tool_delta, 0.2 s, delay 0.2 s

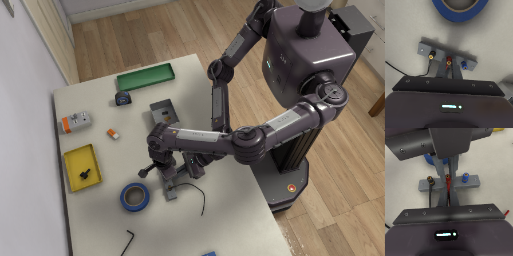R -93 1171 510, -78 57 -26, -31 0 95, 5. L -127 1152 499, 0 100 0, -55 0 83, 13. Base. Camera 1199, -2 85 53, 100 2 0

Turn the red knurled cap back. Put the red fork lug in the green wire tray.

R500500500500500500495 L500500500500500399488 B500500500
